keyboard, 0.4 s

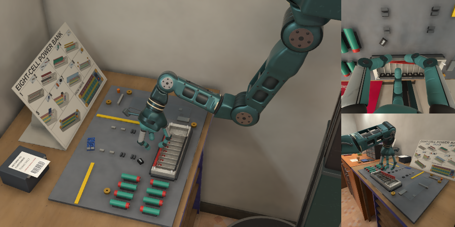R -61 1188 1119, 0 100 0, 72 -1 69, 34, tips 0 -25 153, 22 13 152, -22 13 152. Base. Camera 1267, 0 68 73, 100 0 0

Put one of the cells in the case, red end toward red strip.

> x1
